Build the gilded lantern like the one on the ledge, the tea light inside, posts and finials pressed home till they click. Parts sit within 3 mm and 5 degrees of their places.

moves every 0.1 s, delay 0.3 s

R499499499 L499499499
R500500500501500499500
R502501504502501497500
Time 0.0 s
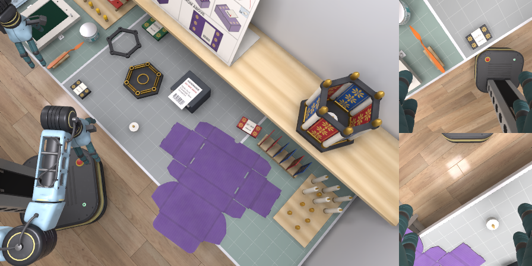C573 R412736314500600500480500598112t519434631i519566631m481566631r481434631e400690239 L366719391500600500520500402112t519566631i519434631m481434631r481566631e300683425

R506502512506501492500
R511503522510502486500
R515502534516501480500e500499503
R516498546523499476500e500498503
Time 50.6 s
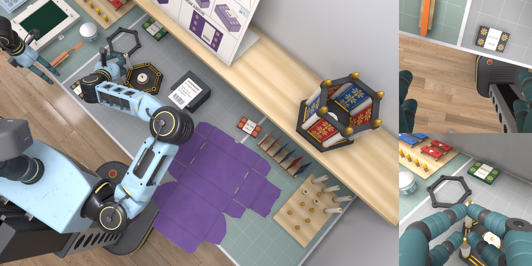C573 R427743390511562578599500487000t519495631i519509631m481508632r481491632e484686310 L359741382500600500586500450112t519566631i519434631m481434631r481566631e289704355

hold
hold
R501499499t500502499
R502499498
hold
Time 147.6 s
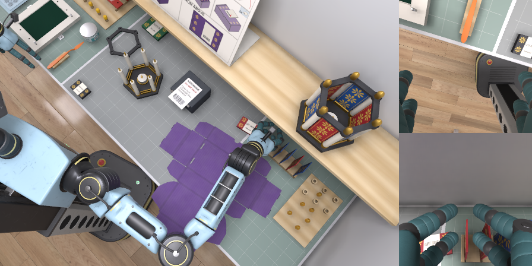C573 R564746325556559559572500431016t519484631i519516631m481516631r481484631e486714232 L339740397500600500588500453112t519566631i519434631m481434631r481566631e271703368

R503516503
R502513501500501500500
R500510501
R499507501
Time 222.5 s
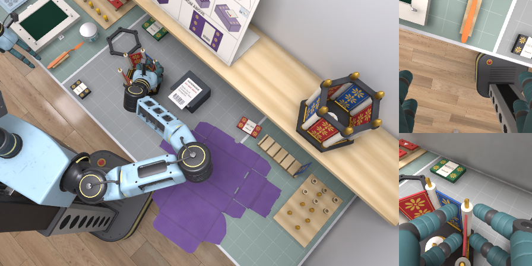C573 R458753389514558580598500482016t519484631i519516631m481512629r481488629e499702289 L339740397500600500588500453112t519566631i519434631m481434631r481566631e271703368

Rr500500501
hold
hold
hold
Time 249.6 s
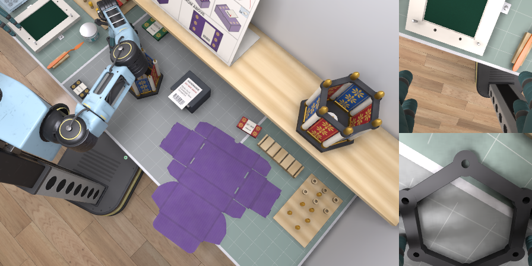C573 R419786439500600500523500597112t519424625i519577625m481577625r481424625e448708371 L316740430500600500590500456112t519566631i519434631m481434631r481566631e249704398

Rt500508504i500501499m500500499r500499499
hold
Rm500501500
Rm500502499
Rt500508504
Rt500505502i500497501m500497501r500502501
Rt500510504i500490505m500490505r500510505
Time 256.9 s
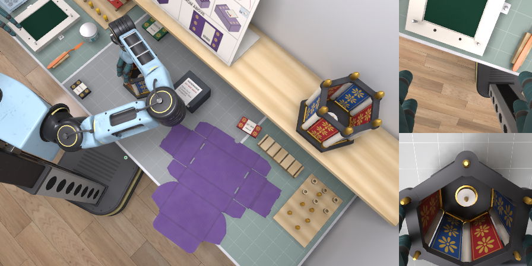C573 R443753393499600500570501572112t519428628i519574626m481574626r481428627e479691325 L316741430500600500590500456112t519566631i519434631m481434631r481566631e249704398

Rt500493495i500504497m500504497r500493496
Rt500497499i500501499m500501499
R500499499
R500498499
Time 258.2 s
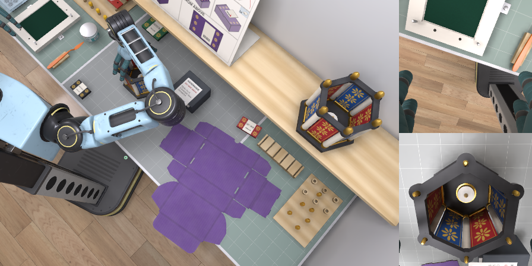C573 R443746392499600500570500572112t519418621i519582621m481581621r481418621e479689325 L316740430500600500590500456112t519566631i519434631m481434631r481566631e249704398

hold
hold
hold
R499500499
hold
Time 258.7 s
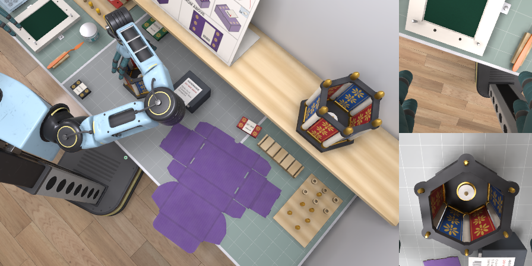C573 R443744392499600500570501572112t519418621i519582621m481581621r481418621e479689324 L316740430500600500590500456112t519566631i519434631m481434631r481566631e249704398

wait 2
R503493497501502501500t500504502i500493505m500494505r500506505
R507487494502505502500t500510506i500487508m500488508r500513508e501498489
R513485490504511503500t500510507i500488508r500511508e504500476
R520488485505516504500t500513508i500488507m500487507r500513507
R527492481507520505500t500512505i500489504m500488504r500512504
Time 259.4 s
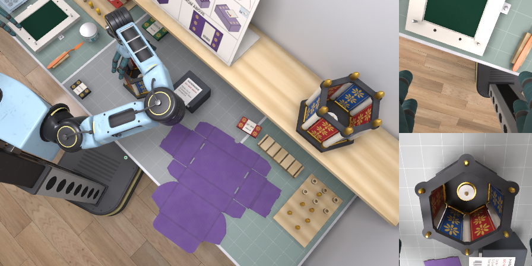C573 R443743392499600500570501571112t519419622i519579623m481579623r481420623e479689324 L316741430500600500590500456112t519566631i519434631m481434631r481566631e249704398

R532496478507522505500t500514503i500489502m500489502r500513502
R535499476508523505500t500512501i500488501m500488501r500512501
R538502474508523505500t500512500i500488500m500488500r500512500
R540504473509523504500t500511500i500488500m500488500r500512500
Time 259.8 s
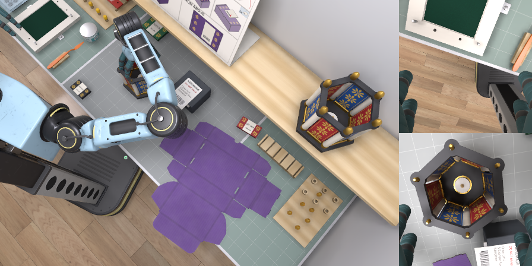C573 R451739387494599509584500555110t519437631i519563631m481563631r481437631e481692311 L316740430500600500590500456112t519566631i519434631m481434631r481566631e249704398

R541506473509522503500t500511500i500489500m500489500r500511500
R541506474508522502500t500511500i500488500m500488500r500512500
R539507475508520501500t500511500i500488500m500488500r500512500
R533506479506516501500t500511500i500488500m500488500r500512500
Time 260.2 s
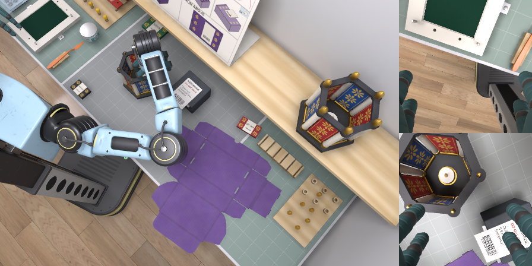C573 R464740379493598520595501531082t519451631i519550631m481549631r481451631e480702294 L316740430500600500590500456112t519566631i519434631m481434631r481566631e249704398

R525505483504512500500t500512500i500488500m500488500r500512500
R515503490502507500500t500512500i500488500m500488500r500512500
R507501495t500512500i500488500m500488500r500512500
Rt500511500i500488500m500488500r500512500
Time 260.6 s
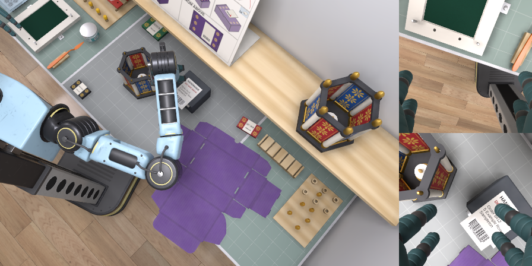C573 R475742373495596529599501514059t519463631i519538631m481538631r481462631e477708284 L316740429500600500590500456112t519566631i519434631m481434631r481566631e249704398

Rt500503499i500495499m500495499r500505499
Rt500507498i500490497m500490497r500510497
Rt500502499i500498499m500498499r500502499
Rt500505499i500493499m500493499r500507499
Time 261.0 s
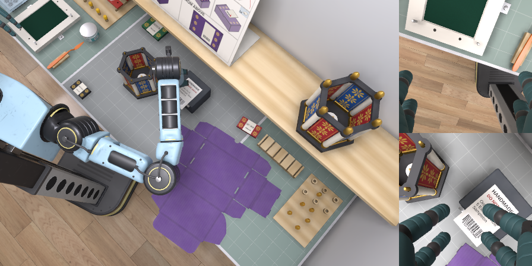C573 R478743371497595530600501509031t519477631i519524631m481524631r481476631e475710281 L316740430500600500590500456112t519566631i519434631m481434631r481566631e249704398

Rt500500501i500500501m500500501r500499501
Rt500501500i500498500m500498500r500502500
R499499500t500498501i500502501m500502501r500498501
hold
Rt500499501
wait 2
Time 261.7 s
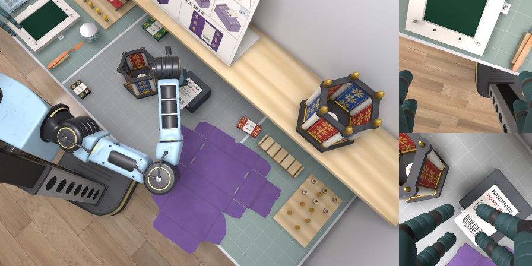C573 R478743371497595530600501509023t519480631i519520630m481519630r481481630e476710281 L316740430500600500590500456112t519566631i519434631m481434631r481566631e249704398

B499497499
B496489497
R500500498 B491478494
B486467491
R503501495501500500500 B481457488
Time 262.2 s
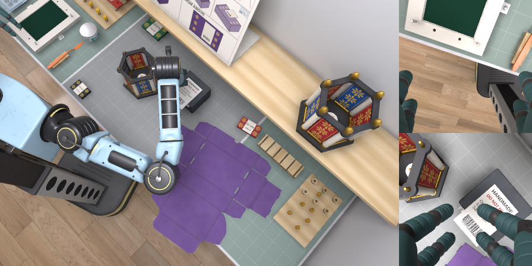C573 R478742370497595530600500509025t519479631i519520631m481520631r481480631e477710279 L317741429500600500590500456112t519566631i519434631m481434631r481566631e250704397

R502500496 B478448486
B476443485
B475441484
B475441484
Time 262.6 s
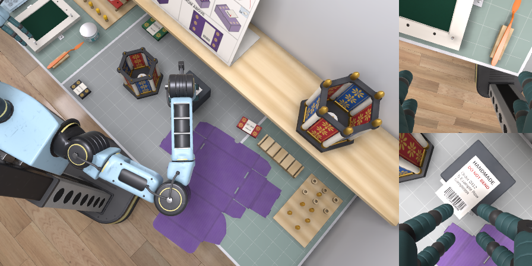C573 R490743354498595530600500506025t519479631i519520631m481520631r481480631e484710267 L331741417500600500589500454112t519566631i519434631m481434631r481566631e260704390

B475442485
B477447486
B480454487
B484462489
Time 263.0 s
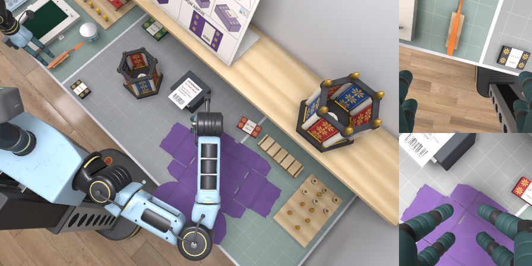C573 R512743323499595530600500501025t519479631i519520631m481520631r481480631e503710234 L356740395500600500586500449112t519566631i519434631m481434631r481566631e287704369

B489472492
B494484496
hold
hold
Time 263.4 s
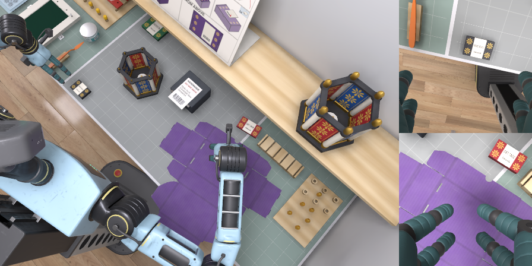C573 R524743305500595531600500498025t519479631i519520631m481520631r481480631e510710218 L370740381500600500584501446112t519566631i519434631m481434631r481566631e298704359

hold
hold
hold
hold
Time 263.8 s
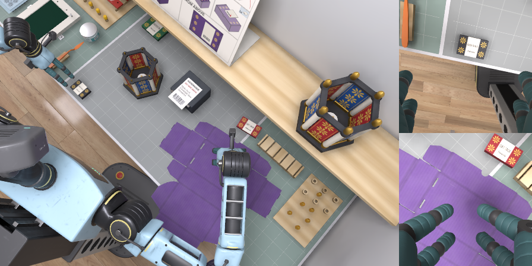C573 R525742303501595530600500497025t519479631i519520631m481520631r481480631e513710214 L372741380500600500584500446112t519566631i519434631m481434631r481566631e301704357

hold
hold
R506503494501502500500
R515507487503506500500
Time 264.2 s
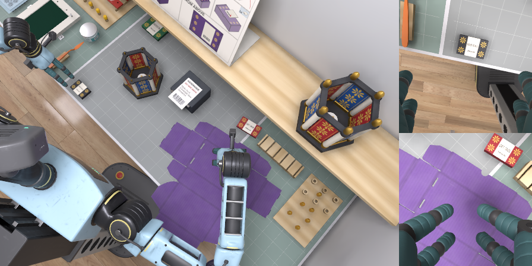C573 R525743303501595530600500497025t519479631i519520631m481520631r481480631e512710214 L372740380500600500584500446112t519566631i519434631m481434631r481566631e301704357

R525511478506511499500
R532514473509515499500
R536517469510518498500
R538518467511519497500e469524472
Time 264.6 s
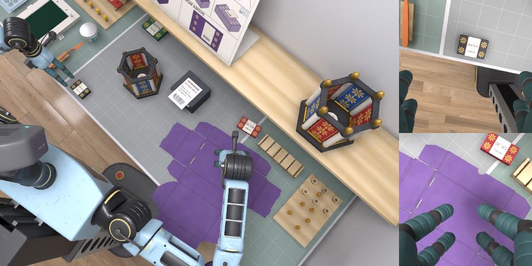C573 R529744300502594533600500492025t519479631i519520631m481520631r481480631e510713210 L372740380500600500584500446112t519566631i519434631m481434631r481566631e301704357

R539519466511520496500e469524476
R539519466511520496500e470523480
R539519466511521495500
R539519466510521494500
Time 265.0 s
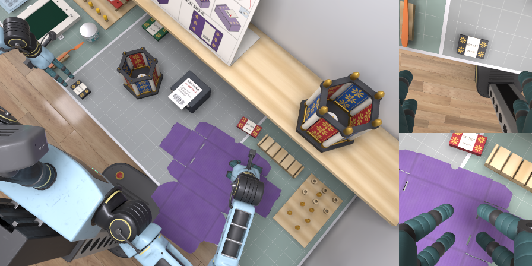C573 R542750290512590543596500472025t519479631i519520631m481520631r481480631e500720201 L372740380500600500584500446112t519566631i519434631m481434631r481566631e301704357

R538519466510521494500e474515487
R538518466510520493500e476515490
R538519467509520493500e478516492
R537519467509520492500e481513494
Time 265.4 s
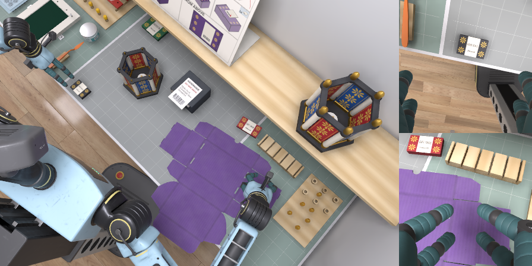C573 R555756279527583549587500450025t519479631i519520631m481520631r481480631e491726196 L372740380500600500584500446112t519566631i519434631m481434631r481566631e301704357

R537519467508521491500e483514496
R537519467508521491500e485514498
R535518469507520491500e488514500
R532517472507518491500e492513502
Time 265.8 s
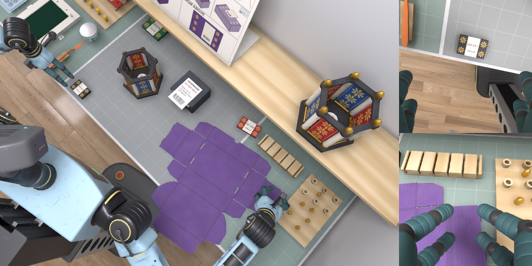C573 R568763269545575549573500432025t519479631i519521631m481520631r481480631e485730194 L372740380500600500584500446112t519566631i519434631m481434631r481566631e301704357

R527514476505514493500e495510502
R521511482503510495500e498507502
R513506489
hold
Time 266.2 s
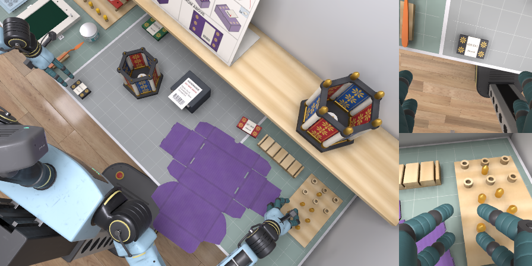C573 R580768259561566543558500418025t519479631i519521631m481520631r481480631e482735194 L372740380500600500584500446112t519566631i519434631m481434631r481566631e301704357

hold
hold
hold
R503508503
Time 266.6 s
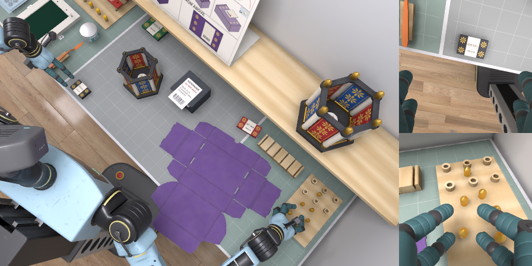C573 R583770256564565541554500416025t519479631i519521631m481520631r481480631e482735194 L372740380500600500584500446112t519566631i519434631m481434631r481566631e301704357

R506516506
R508520507
R507519506e507505506
R504515504
R501511503
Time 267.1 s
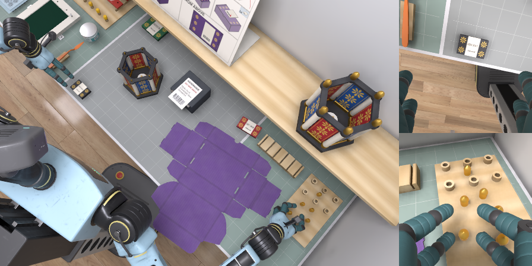C573 R585773257564565541554500416025t519479631i519521631m481520631r481480631e483735195 L372740380500600500584500446112t519566631i519434631m481434631r481566631e301704357

R500506501
hold
hold
hold
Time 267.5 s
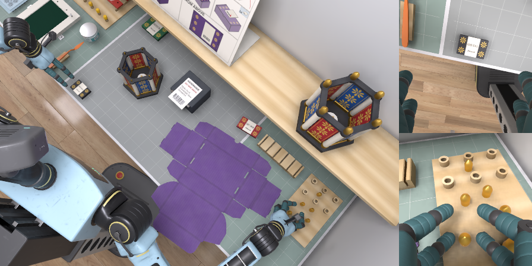C573 R586778259564565541554500416025t519479631i519521631m481520631r481480631e486737197 L372740380500600500584500446112t519566631i519434631m481434631r481566631e301703357

R499500499t500506499i500496500m500496500r500504500
R500501499
Rt500505500i500496500m500496500r500504500
Rt500504500i500496500m500496500r500504500
Rt500504500i500496500m500496500r500504500
